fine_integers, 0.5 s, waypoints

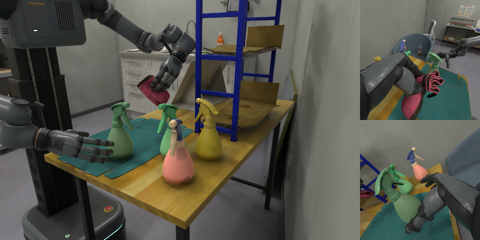R 500 -119 87, 6 93 -36, 100 -8 -4, 96, tips 17 -21 118, 30 114 119, 6 115 120, -19 115 116. L 508 142 219, -43 -47 -77, -74 67 0, 6, tips 11 -27 123, 23 -47 124, 6 -51 126, -12 -45 119. Base. Camera 1148 -535 413, -58 75 -34, 79 61 -1
49997,-11937,8653,-15503,-13921,-10226,9600,1690,-2115,11751,2991,11368,11917,560,11511,12038,-1880,11489,11640,50753,14231,21910,10106,-22675,3593,563,1066,-2691,12279,2350,-4737,12390,560,-5072,12635,-1245,-4535,11934,0,0,0

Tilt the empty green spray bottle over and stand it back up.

49865,-11462,7536,-15592,-13915,-10786,9600,1703,-2134,11739,2986,11310,11911,560,11480,12033,-1835,11497,11637,50788,14267,21876,10116,-22660,3577,0,2068,-6314,10827,2155,-2700,11313,560,-3685,11819,-1181,-4396,11866,-7,0,-2
